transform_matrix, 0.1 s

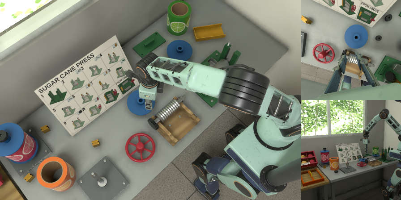R 430 253 939, -1 -1 -100, 63 -78 0, 34. Base. Camera 73 539 1982, 32 -25 -91, -64 -77 -1
matrix: 0.777 0.630 -0.008 0.430 0.630 -0.777 -0.006 0.253 -0.010 0.000 -1.000 0.939; gripper: 0.034
base: 0.000 0.000 0.000

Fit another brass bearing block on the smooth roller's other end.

matrix: 0.710 0.705 -0.003 0.440 0.704 -0.710 -0.006 0.305 -0.006 0.002 -1.000 0.927
